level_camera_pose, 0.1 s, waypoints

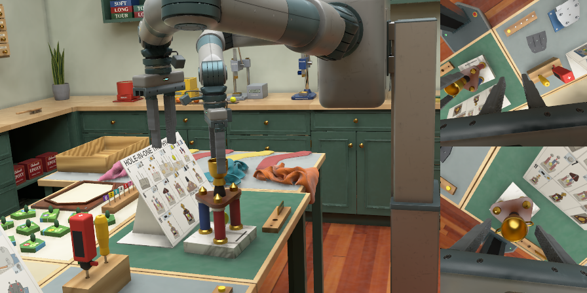R -29 394 1519, 0 100 0, -16 0 99, 104. L -154 273 1315, 0 100 0, -65 0 -76, 39. Base. Camera 642, -1 22 98, 100 6 0
R493598630500600500484500599104 L461568579500600500435500424039 B500500500

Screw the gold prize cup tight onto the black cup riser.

R493599630500600500417500555104
